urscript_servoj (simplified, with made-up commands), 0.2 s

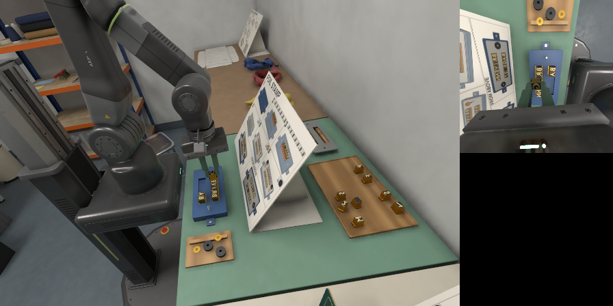R joints 9 16 124 0 40 76, 306 -106 121, 0 0 -100, -100 -9 0, 17. Torso joints 444. Base. Camera 370 -568 541, -1 78 -62, 98 -10 -14
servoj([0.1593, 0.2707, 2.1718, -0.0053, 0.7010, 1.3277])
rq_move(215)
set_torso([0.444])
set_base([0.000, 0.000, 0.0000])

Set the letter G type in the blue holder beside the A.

servoj([0.1156, 0.3340, 2.3150, -0.0066, 0.4949, 1.4341])
rq_move(255)
set_base([0.000, 0.000, -0.0003])
